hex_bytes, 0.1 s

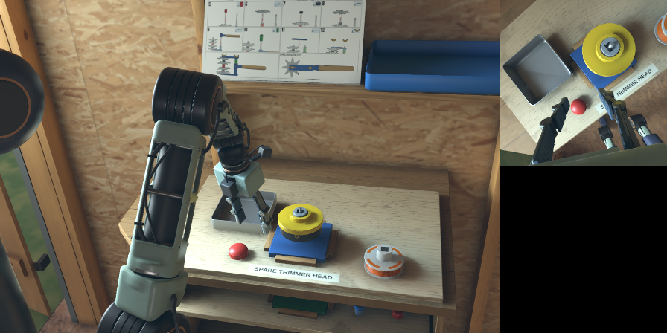R -59 824 1096, 13 98 17, 79 0 -61, 68. Camera 940, -4 52 85, 100 8 0

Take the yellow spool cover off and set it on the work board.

88385D7C77D58A8865816
